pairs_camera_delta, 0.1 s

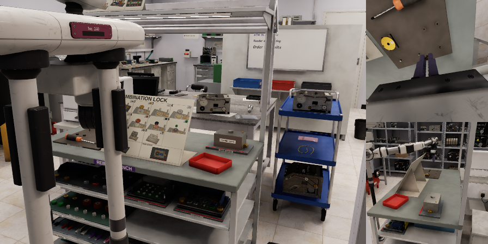R -514 -70 1710, 0 97 26, -86 -13 49, 8. Base. Camera 514, 1 -97 -25

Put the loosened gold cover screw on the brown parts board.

position x=-53 y=+53 z=-10 rotation rx=+0.0 ry=-0.1 rz=+0.2 grip=-8 | base forward=+0 left=+0 turn_left=+0.0
